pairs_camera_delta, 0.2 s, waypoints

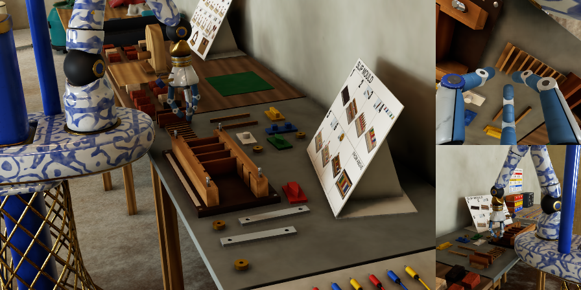R -94 -95 2093, 7 94 35, -27 -32 91, 26, tips 0 -32 146, 13 7 147, -13 8 146. Base. Camera 1638, -7 -93 -37

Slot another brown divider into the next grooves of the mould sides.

position x=-20 y=-18 z=+60 rotation rx=+0.7 ry=-0.2 rz=+0.2 grip=+1 thumb thumb_x=+0 thumb_y=-1 thumb_z=+0 index index_x=+0 index_y=+0 index_z=+0 middle middle_x=+0 middle_y=+0 middle_z=+0 | base forward=+0 left=+0 turn_left=+0.0
